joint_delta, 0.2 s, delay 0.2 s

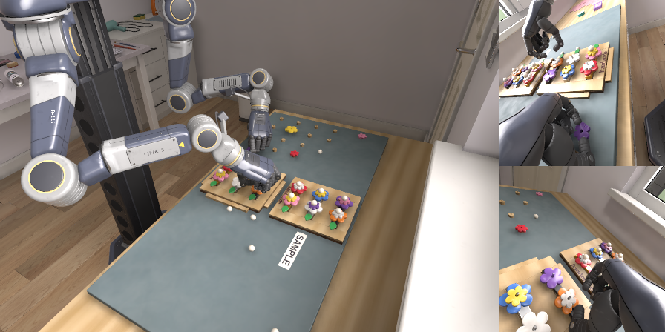R joints 44 49 -90 94 43 -54 27, 494 -42 63, -7 18 -98, 89 46 2, 14, tips 17 26 107, 17 67 108, 6 44 70, -10 41 62, -21 40 56. L joints 57 -1 -41 103 38 -96 -63, 359 156 9, -14 -10 -99, -55 84 -1, 11, tips 18 -28 105, 18 -65 107, 6 -43 72, -10 -40 64, -21 -39 58. Torso joints 569. Base. Camera 798 -617 614, -40 69 -60, 88 48 -3

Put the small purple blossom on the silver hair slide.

R551556524440595512399499t500501500i500500500m500500504r500500503l500500502 L487515490536509483558489t500495500i500505499m500500495r500500495l501500497 B500500500
